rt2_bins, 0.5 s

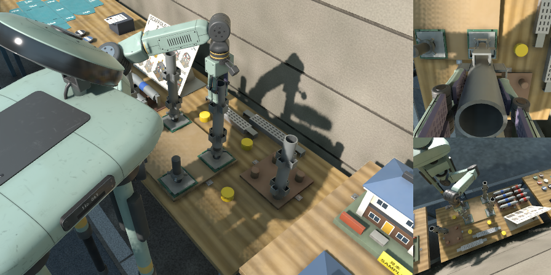R 653 -59 1030, -1 -4 -100, 95 -32 0, 41. Base. Camera -206 -552 1770, 61 39 -69, 54 -84 0

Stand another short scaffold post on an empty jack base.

0 128 128 110 128 128 128 188 128 128 128
